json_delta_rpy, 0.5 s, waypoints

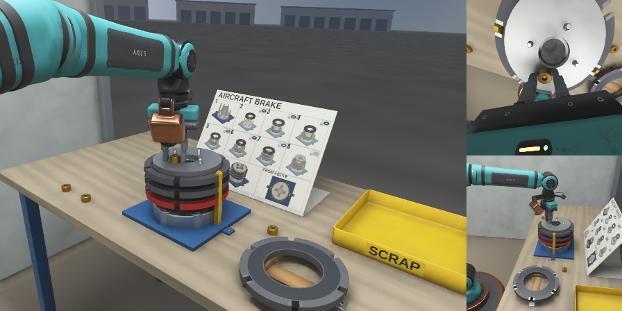R 608 -43 176, 0 0 -100, 19 -98 0, 31. Camera -147 -336 482, 92 18 -35, 21 -98 4

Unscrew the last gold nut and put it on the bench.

{"arm": {"position": {"x": -0.2, "y": -0.4, "z": 0.8}, "rotation": {"roll": 0.0, "pitch": 0.0, "yaw": 48.5}, "grip": 0.00}}
